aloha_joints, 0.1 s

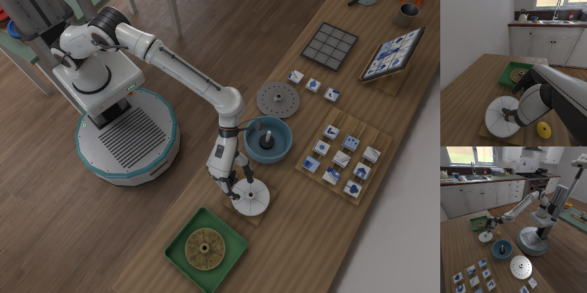R joints -20 46 68 -74 65 125, 875 122 115, 57 8 -82, 15 -99 1, 31, tips 21 30 177, 21 103 178, 9 62 105, -14 57 94, -31 56 84. Torso joints 418. Camera 1050 -104 1092, -32 25 -91, 68 74 -3
[-0.349, 0.795, 1.191, -1.286, 1.142, 2.176, 0.23, 0.021, 0.030, 0.177, 0.021, 0.103, 0.178, 0.009, 0.062, 0.105, -0.014, 0.057, 0.094, -0.031, 0.056, 0.084, 0.418]

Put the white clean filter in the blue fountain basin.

[-0.355, 0.802, 1.199, -1.283, 1.124, 2.191, 0.23, 0.021, 0.030, 0.177, 0.022, 0.103, 0.178, 0.009, 0.061, 0.105, -0.014, 0.057, 0.093, -0.030, 0.056, 0.084, 0.418]
